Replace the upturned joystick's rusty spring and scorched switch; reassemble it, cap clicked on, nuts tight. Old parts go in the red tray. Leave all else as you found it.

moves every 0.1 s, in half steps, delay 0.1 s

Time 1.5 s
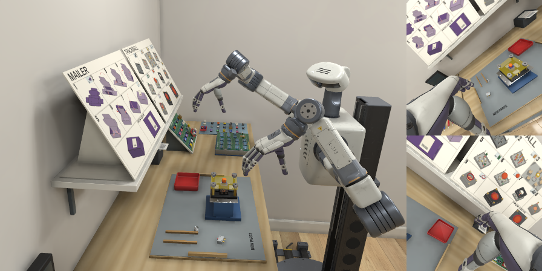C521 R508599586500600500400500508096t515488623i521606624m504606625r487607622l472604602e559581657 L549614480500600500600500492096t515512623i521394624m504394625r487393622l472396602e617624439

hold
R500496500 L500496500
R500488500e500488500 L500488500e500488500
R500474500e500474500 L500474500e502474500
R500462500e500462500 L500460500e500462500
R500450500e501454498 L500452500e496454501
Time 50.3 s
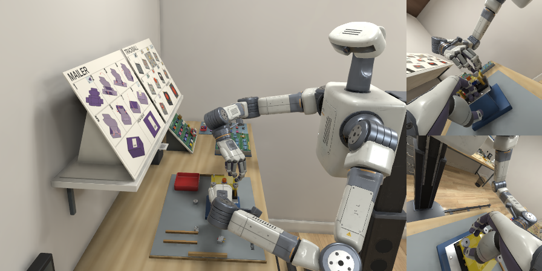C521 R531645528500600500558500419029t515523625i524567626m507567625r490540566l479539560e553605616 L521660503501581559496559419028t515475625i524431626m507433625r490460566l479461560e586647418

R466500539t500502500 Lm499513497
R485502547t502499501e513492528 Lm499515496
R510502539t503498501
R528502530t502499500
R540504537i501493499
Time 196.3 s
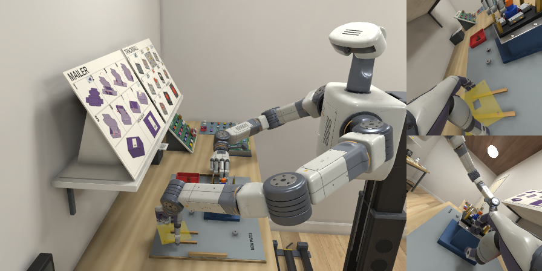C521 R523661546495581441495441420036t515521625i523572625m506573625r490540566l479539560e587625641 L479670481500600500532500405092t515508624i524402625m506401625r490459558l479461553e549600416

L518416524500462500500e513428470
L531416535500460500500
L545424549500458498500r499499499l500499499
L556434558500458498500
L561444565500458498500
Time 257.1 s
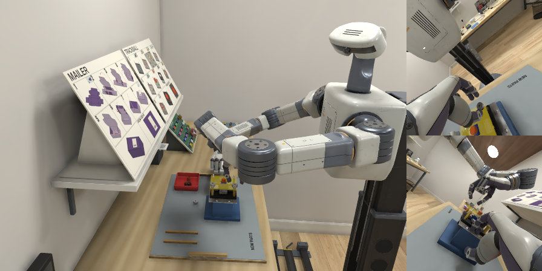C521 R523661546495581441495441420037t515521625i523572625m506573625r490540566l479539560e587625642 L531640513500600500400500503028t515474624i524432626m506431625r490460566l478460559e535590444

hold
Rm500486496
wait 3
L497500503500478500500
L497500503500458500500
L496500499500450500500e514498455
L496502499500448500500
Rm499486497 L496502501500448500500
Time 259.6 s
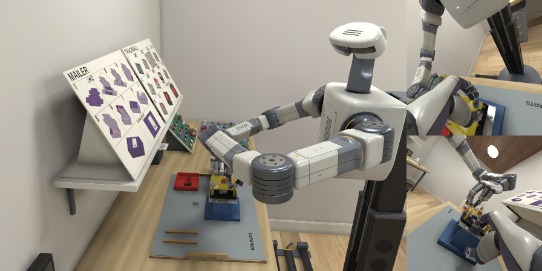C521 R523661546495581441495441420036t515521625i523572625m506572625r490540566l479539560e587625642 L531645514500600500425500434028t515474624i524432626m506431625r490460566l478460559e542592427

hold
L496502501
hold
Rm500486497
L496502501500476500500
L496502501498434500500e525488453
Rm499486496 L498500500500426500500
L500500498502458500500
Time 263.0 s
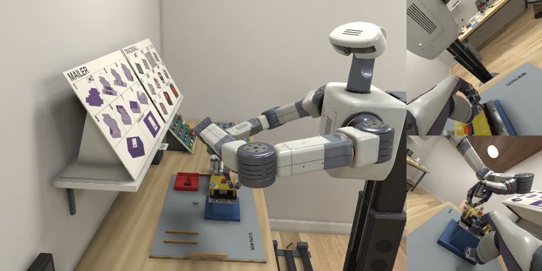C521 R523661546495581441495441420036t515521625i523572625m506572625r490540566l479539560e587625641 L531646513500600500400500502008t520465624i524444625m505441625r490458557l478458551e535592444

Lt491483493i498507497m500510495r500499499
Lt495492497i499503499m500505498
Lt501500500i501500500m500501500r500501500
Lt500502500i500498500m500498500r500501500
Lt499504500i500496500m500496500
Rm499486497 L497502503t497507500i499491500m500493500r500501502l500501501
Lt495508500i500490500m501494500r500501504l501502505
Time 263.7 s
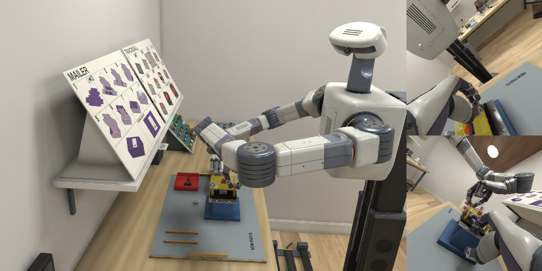C521 R523661546495581441495441420036t515521625i523572625m507572625r490540566l479539560e587625642 L531645513500600500400500503013t521468624i525441625m505438625r490458556l478458551e535592444

Lt496504500i499493500m501497500l500501503
Lt497501500i500498500r500501506l501502503
Ll501502503
Lr500500504
Lt499500500r500500502l500500502
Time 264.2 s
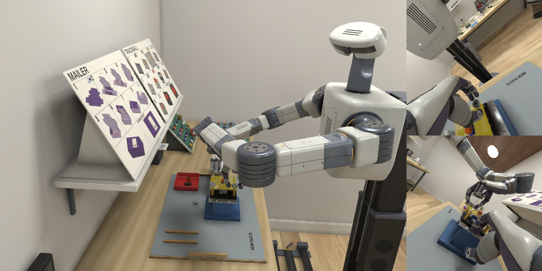C521 R523661546495581441495441420036t515521625i523572625m506572625r490540566l479539560e587625642 L531645514500600500400500503027t516474624i524432625m506433625r490460563l479461556e535592445

R499518504t500503500i500497501m500492499 L496498501r500500502
R500502508t500505499i500499500m500495499r500500499 L496482501500494498500l500500501
R501482514506498499500t500508499i500498500r500501498l500501498 L496466499501486496500l500500501e500482492
R508468523514488499500m500495498r500500497l501500497 L495460497501472489500e503482481
R515468527522478499500t500506499i500497499m500497499r500500497l501500497 L494458493502456483500
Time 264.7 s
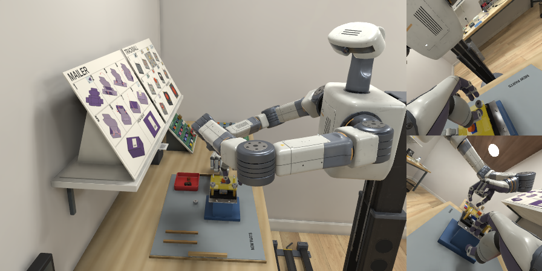C521 R523659548496582443496443418027t515527624i523570625m506568625r490540565l478539558e588623643 L530641514502600500400502496026t515474624i524432625m506433625r490460566l478461559e535591443

R520490532529470501500t500496501i500499500m500501501r500500502l500500502 L489456488503448479500
R523514534533464502500r500500502l500500502 L484456483507446478500
R523524534536460503500m500502501r500500502 L479458481509446479500
R519526528535458508500r500500501l500500501 L477460475510446481500e527498436
R517524520533460510500e461478483 L476474469510448483500e533500434
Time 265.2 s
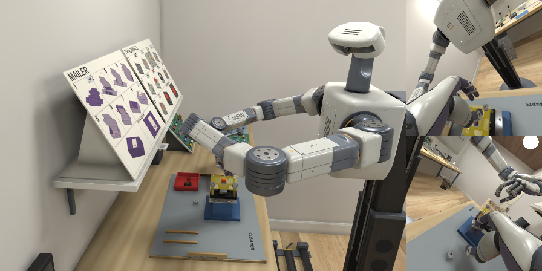C521 R529660558508595469524468408029t515525625i524569625m506569625r490540565l479539559e581614643 L527629510519598511415522452026t515474624i524432625m506433625r490460566l478461559e539590432

R516522515534460512500 L473490465513448485500e537510433
R512520507532460515500 L476518469515448484500e543526434
R509520504531462515500 L482540476517446485500e551536432
R502512501519476510500 L487554483518448489500
L493556487518446491500
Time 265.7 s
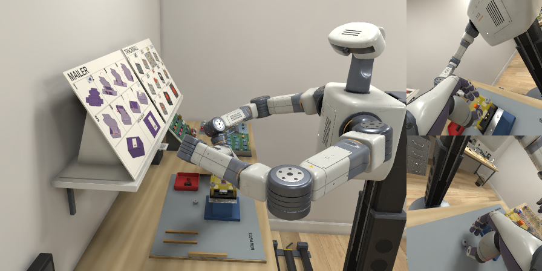C521 R532665562501600499557499418030t515524625i523569625m506569625r490540566l479539560e572610638 L521632504522592533450540423026t515474624i524432625m506433625r490460566l478461559e549594414

L498554490521446493500
L500552492521448493500
L501550494517458496500
L501548496512468499500
L500544498508480500500
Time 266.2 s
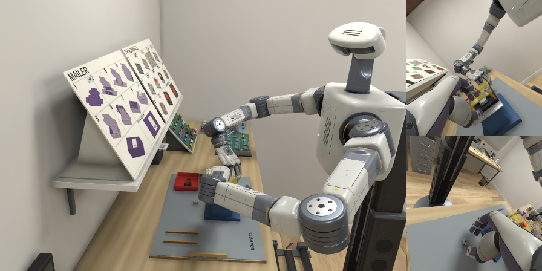C521 R532665562500600500558500419030t515524625i523569625m506569625r490540566l479539560e570610637 L520645502508583555489555417026t515474624i524432625m506433625r490460566l478461559e566605401

L500538500504490499500
L500532500
L500528500
L500526500
L500524500
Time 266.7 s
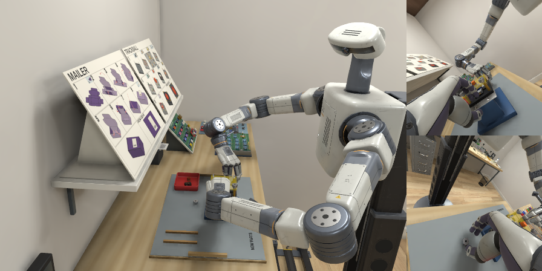C521 R532666562500600500558500419030t515524625i523569625m506569625r490540566l479539560e571610637 L520654502504582557495557418026t515474624i524432625m506433625r490460566l478461559e569610400

L500516500
hold
hold
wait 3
L502498500
hold
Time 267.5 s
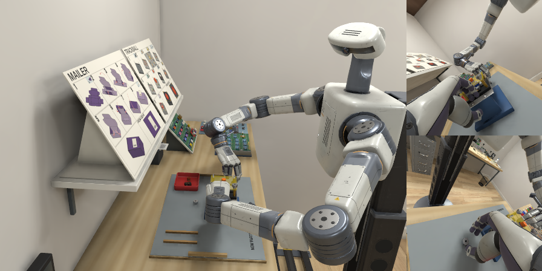C521 R532666562500600500558500419030t515524625i523569625m506569625r490540566l479539560e571610637 L520657502504582557495557418026t515474624i524432625m506433625r490460566l478461559e569612400

hold
hold
R502512500 L501510504
R502524500 L501518506500498502500
R502530501 L501522506
R502528501500500502500 L500518502e505518505
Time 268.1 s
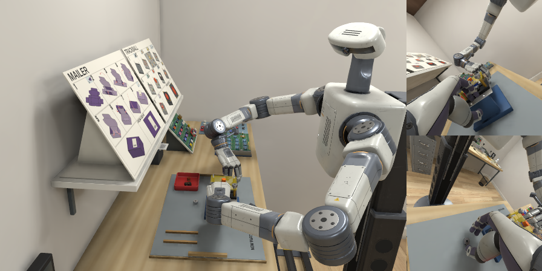C521 R532668562500600500558500419030t515524625i523569625m506569625r490540566l479539560e571611637 L520658503504582557495557418026t515474624i524432625m506433625r490460566l478461559e570612400

R500524500 L500516500e506522507
R500520500 L500516500e506520507
R500516500 L500518502e501514506
R498512500 L500520502i499501501m500502501e499508504
L500520502m500503501
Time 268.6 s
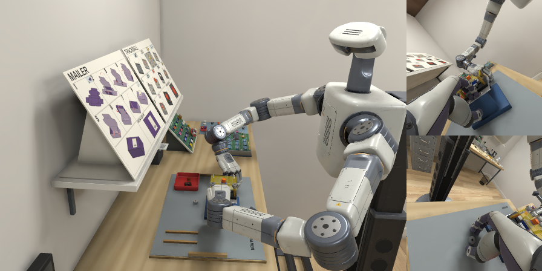C521 R533674562499600500558500419030t515524625i523569625m506569625r490540566l479539560e571613636 L520660503503581558495558419028t515474624i524432625m506431625r490460566l478461559e571616401

hold
Lm500504501
hold
Li500503499m500505501
hold
Lm500505501
R494502501 Lm500505501
Lm500506501
Li499502499
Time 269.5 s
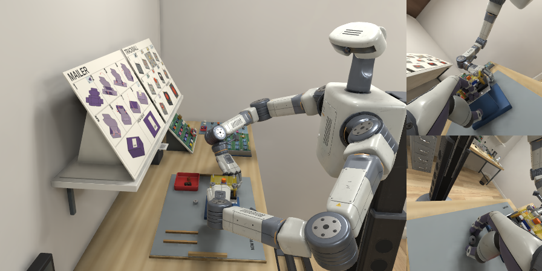C521 R533674562499600500558500419030t515524625i523569625m506569625r490540566l479539560e571613636 L520660503502581559495559419027t515474624i524432626m507431625r490460566l478461559e571617401

Li499502499
hold
Li500501500
Rt500506500i500495500m500495500 Lm499506500
Lm499507500
Rt500506500i500495500m500495500
Rt500505500i500495500m500495500 Li501500500
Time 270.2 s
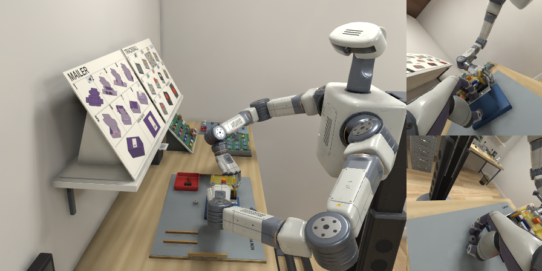C521 R533674562499600500558500419020t515529625i524565625m506565625r490540566l479539560e571613636 L520660503502581559495559419026t515474624i523434625m506432626r490460566l478461559e571617401

Rt500505500i500495500m500495500
Rt500505500i500495500m500495500
Rt500502500i500499500m500499500 Lm500507499
Rt500506498i500498499m500498499r500500499l500500499 Li500499500
Rt501511496i499496498m500496497r500500497l501500497 Li499499501
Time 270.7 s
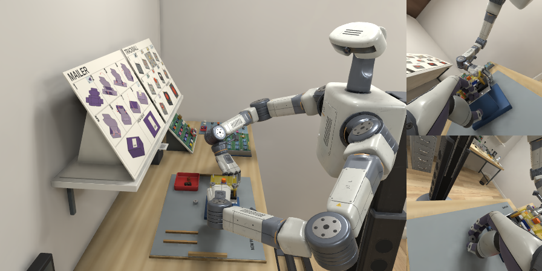C521 R533674562499600500558500419014t515532625i524560626m506561626r490540566l479539560e571613636 L520660503502581559494559419026t515474624i524434625m506432625r490460566l478461559e571617401

Rt501513495i499495498m500494497 Lm500508499
Rt501512496r500500497l501501497
Rr500500497
Ri499494498r500500497l500500498
Rr500500497l500500498
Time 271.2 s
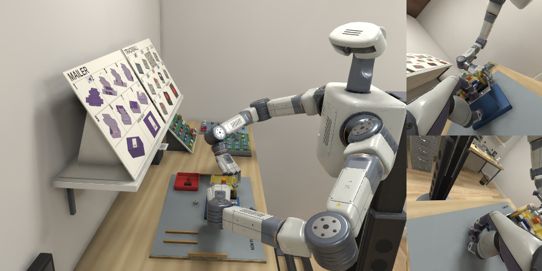C521 R533674562499600500558500419012t516534624i524560625m507561625r490540561l479540556e571613636 L520660503502581559495559419027t515474624i523432626m507432625r490460566l478461559e571617401

hold
R498498499r500501497l500501498 Li501500499
R498484499
R498466499500496498500
R497440497500482498500r499501499l500501498 Lm499509499
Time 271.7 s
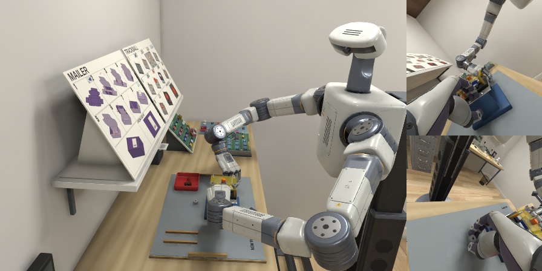C521 R533672562499600500558500419012t516534624i524560625m507561625r490541558l479541553e571613636 L520660503502581559495559419027t515474624i524433625m507432625r490460566l478461559e571617401

R498418490500468500500
R496400474500460500500e454456472 Lm499509500
R494398458502458500500r500501499
R495406437502458500500
R495422423501458498500
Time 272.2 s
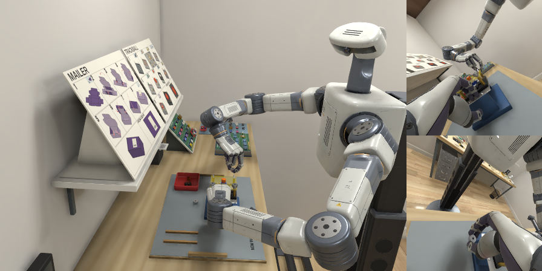C521 R533649555499600500580501440012t516534624i524560625m507561625r490542556l478542551e562604631 L520660503502581559494559419027t515474624i524433625m506432626r490460566l478461559e571617401

R494446417500458498500
R494468417500458498500e446480408
R493494432500458500500e459486417
R494510452500462500500e468486430
R496512476500476500500e485492463 Lm500509498
